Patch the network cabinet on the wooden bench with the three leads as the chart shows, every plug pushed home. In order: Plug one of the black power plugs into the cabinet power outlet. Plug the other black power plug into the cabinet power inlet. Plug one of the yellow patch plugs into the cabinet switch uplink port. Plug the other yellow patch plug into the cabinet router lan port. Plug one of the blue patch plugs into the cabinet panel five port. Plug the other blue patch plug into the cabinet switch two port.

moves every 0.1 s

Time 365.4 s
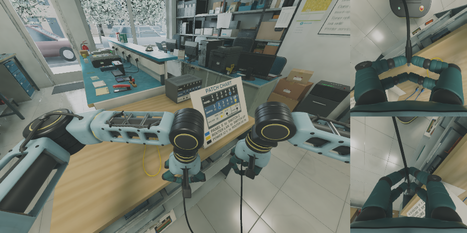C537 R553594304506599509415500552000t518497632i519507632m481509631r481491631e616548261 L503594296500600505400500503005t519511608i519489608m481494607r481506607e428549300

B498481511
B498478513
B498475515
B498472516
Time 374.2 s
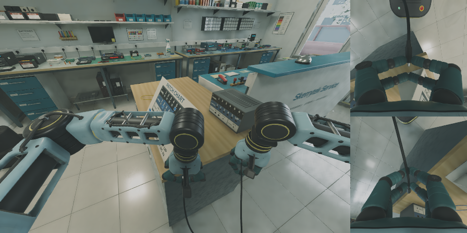C537 R553594304506599509415500552000t518497632i519507632m481509631r481491631e616548261 L503594296500600505400500503005t519511608i519489608m481494607r481506607e428549300

B500499501
B501497502
B501496503
B501496504
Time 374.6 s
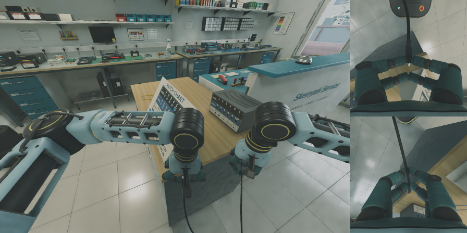C537 R553594304506599509415500552000t518497632i519507632m481509631r481491631e616548261 L503594296500600505400500503005t519511608i519489608m481494607r481506607e428549300

B501495504
B501494505
B501493506
B502493506
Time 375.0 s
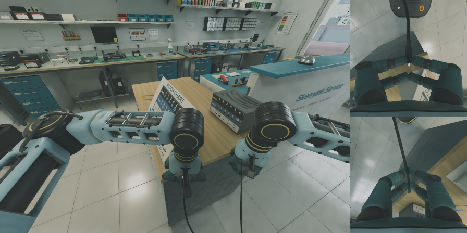C537 R553594304506599509415500552000t518497632i519507632m481509631r481491631e616548261 L503594296500600505400500503005t519511608i519489608m481494607r481506607e428549300

B502492507
B502491507
B502490508
B502490508
